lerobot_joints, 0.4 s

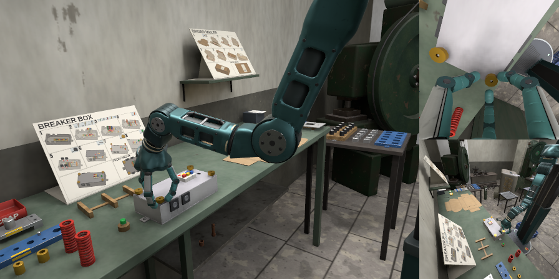R joints -28 15 89 -11 -66 -163, 488 197 76, 0 -1 -100, -98 -21 0, 38, tips 0 -28 153, 23 13 153, -23 13 152. Torso joints 824. Base. Camera -164 500 433, 77 -58 -27, -62 -79 -6
{"j1.pos": -28.3, "j2.pos": 15.1, "j3.pos": 89.1, "j4.pos": -11.3, "j5.pos": -65.9, "j6.pos": -163.1, "grip.pos": 26, "thumb_x.pos": 0.0, "thumb_y.pos": -28.4, "thumb_z.pos": 152.8, "index_x.pos": 23.2, "index_y.pos": 13.4, "index_z.pos": 152.7, "middle_x.pos": -22.8, "middle_y.pos": 13.2, "middle_z.pos": 152.3, "t1.pos": 823.8, "forward.pos": 0.0, "left.pos": 0.0, "turn_left.pos": 0.0}

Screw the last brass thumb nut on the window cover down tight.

{"j1.pos": -27.6, "j2.pos": 14.8, "j3.pos": 89.3, "j4.pos": -10.8, "j5.pos": -65.6, "j6.pos": -163.8, "grip.pos": 23, "thumb_x.pos": 0.0, "thumb_y.pos": -24.7, "thumb_z.pos": 152.7, "index_x.pos": 21.1, "index_y.pos": 11.9, "index_z.pos": 152.4, "middle_x.pos": -21.3, "middle_y.pos": 12.8, "middle_z.pos": 152.3, "t1.pos": 823.8, "forward.pos": -0.1, "left.pos": 0.0, "turn_left.pos": 0.0}
